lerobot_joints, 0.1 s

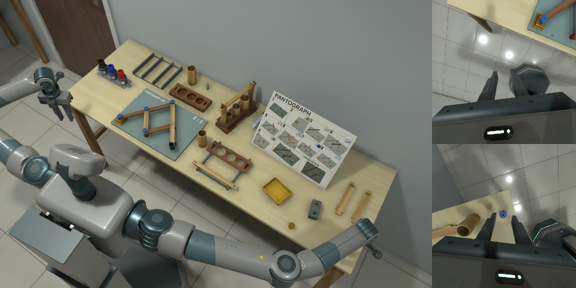R joints 69 84 -75 51 -87 84 -91, 405 -870 54, 0 2 -100, -85 53 1, 44. L joints 101 86 -84 129 101 -103 -115, 390 461 204, 0 1 -100, 35 -94 -1, 36. Torso joints 632. Base. Camera -230 -610 1534, 50 24 -83, 44 -90 0
{"right_j1.pos": 68.8, "right_j2.pos": 84.4, "right_j3.pos": -75.1, "right_j4.pos": 51.5, "right_j5.pos": -86.9, "right_j6.pos": 84.5, "right_j7.pos": -91.1, "right_grip.pos": 35, "left_j1.pos": 101.5, "left_j2.pos": 86.1, "left_j3.pos": -84.5, "left_j4.pos": 128.9, "left_j5.pos": 101.1, "left_j6.pos": -102.8, "left_j7.pos": -115.4, "left_grip.pos": 28, "t1.pos": 632.3, "forward.pos": 0.0, "left.pos": 0.0, "turn_left.pos": 0.0}

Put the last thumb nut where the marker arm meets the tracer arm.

{"right_j1.pos": 68.9, "right_j2.pos": 83.9, "right_j3.pos": -80.4, "right_j4.pos": 51.0, "right_j5.pos": -84.0, "right_j6.pos": 80.0, "right_j7.pos": -91.5, "right_grip.pos": 35, "left_j1.pos": 101.5, "left_j2.pos": 86.1, "left_j3.pos": -84.4, "left_j4.pos": 128.9, "left_j5.pos": 101.2, "left_j6.pos": -102.9, "left_j7.pos": -115.4, "left_grip.pos": 28, "t1.pos": 631.9, "forward.pos": 0.0, "left.pos": 0.0, "turn_left.pos": 0.0}
